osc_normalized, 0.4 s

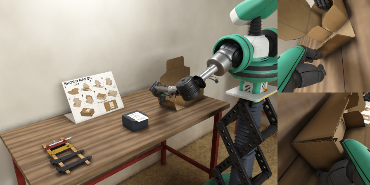R 502 -143 868, 46 -5 -89, -7 99 -9, 5, tips 15 36 124, 20 56 122, 4 57 124, -12 56 121, -27 57 109. L 449 287 910, 29 -6 -95, -34 93 -16, 29, tips 15 -67 111, 21 -107 124, 1 -113 126, -12 -110 120, -28 -108 100. Base. Camera -637 1364 1559, 72 -60 -34, -64 -76 -3

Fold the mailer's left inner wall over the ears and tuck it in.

[0.000, 0.000, 0.000, 0.000, 0.000, 0.000, 1.00, 0.000, 0.000, 0.000, 0.000, 0.000, 0.000, 0.000, 0.000, 0.000, 0.000, 0.000, 0.000, 0.000, 0.000, 0.000, 0.017, -0.126, -0.058, -0.122, -0.062, -0.012, 0.31, 0.000, 0.000, 0.000, 0.000, 0.000, 0.000, 0.035, -0.021, -0.017, 0.000, 0.000, 0.000, 0.000, 0.000, 0.000, 0.000, 0.000, 0.000]
